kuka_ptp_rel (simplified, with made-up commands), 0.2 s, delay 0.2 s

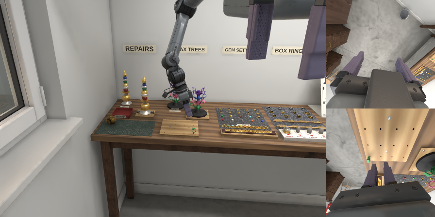R joints 7 71 -75 98 -40 -13 -69, 90 -399 91, -28 17 -94, -19 -97 -12, 21. L joints 16 123 -14 133 -70 25 129, 292 448 562, 0 0 -100, 0 -100 0, 94. Torso joints 757. Base. Camera 514 715 628, -23 -89 -39, -97 25 -1

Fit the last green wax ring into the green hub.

R: PTP_REL {A1 0.12, A2 -3.57, A3 0.09, A4 -2.78, A5 -1.41, A6 -1.63, A7 3.99}
L: PTP_REL {A1 -0.02, A2 -0.03, A3 0.01, A4 0.04, A5 0.02, A6 -0.02, A7 0.05}
